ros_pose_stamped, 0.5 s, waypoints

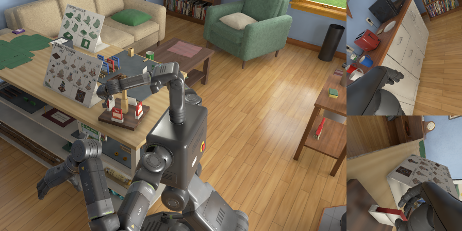R 578 -336 119, 2 -60 -80, 100 2 1, 21, tips 15 29 125, 24 65 125, 7 65 125, -10 41 62, -21 39 58. L 277 429 293, 0 0 -100, -86 -50 0, 96, tips 15 12 123, 21 -106 124, 4 -106 125, -13 -107 122, -28 -104 102. Base. Camera -299 965 1183, 27 -75 -60, -92 -38 7
right_pose: {position: {x: 0.5782, y: -0.3363, z: 0.1189}, orientation: {x: 0.667, y: 0.674, z: -0.217, w: 0.230}}
right_gripper: {position: 0.0213}
right_thumb: {thumb_x: 0.0153, thumb_y: 0.0285, thumb_z: 0.1247}
right_index: {index_x: 0.0242, index_y: 0.0650, index_z: 0.1253}
right_middle: {middle_x: 0.0066, middle_y: 0.0646, middle_z: 0.1253}
right_ring: {ring_x: -0.0101, ring_y: 0.0408, ring_z: 0.0624}
right_little: {little_x: -0.0215, little_y: 0.0392, little_z: 0.0584}
left_pose: {position: {x: 0.2768, y: 0.4286, z: 0.2934}, orientation: {x: 0.867, y: -0.498, z: 0.002, w: 0.001}}
left_gripper: {position: 0.0960}
left_thumb: {thumb_x: 0.0150, thumb_y: 0.0120, thumb_z: 0.1231}
left_index: {index_x: 0.0211, index_y: -0.1057, index_z: 0.1242}
left_middle: {middle_x: 0.0040, middle_y: -0.1062, middle_z: 0.1253}
left_ring: {ring_x: -0.0125, ring_y: -0.1069, ring_z: 0.1215}
left_little: {little_x: -0.0281, little_y: -0.1044, little_z: 0.1022}
base: {forward: 0.0000, left: 0.0000, turn_left: 0.000}

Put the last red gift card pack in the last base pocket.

right_pose: {position: {x: 0.4876, y: -0.2685, z: 0.2900}, orientation: {x: 0.667, y: 0.674, z: -0.218, w: 0.230}}
right_gripper: {position: 0.0252}
right_thumb: {thumb_x: 0.0153, thumb_y: 0.0265, thumb_z: 0.1247}
right_index: {index_x: 0.0233, index_y: 0.0670, index_z: 0.1253}
right_middle: {middle_x: 0.0066, middle_y: 0.0666, middle_z: 0.1253}
right_ring: {ring_x: -0.0100, ring_y: 0.0407, ring_z: 0.0649}
right_little: {little_x: -0.0215, little_y: 0.0387, little_z: 0.0590}
left_pose: {position: {x: 0.2765, y: 0.4290, z: 0.2933}, orientation: {x: 0.867, y: -0.498, z: 0.002, w: 0.001}}
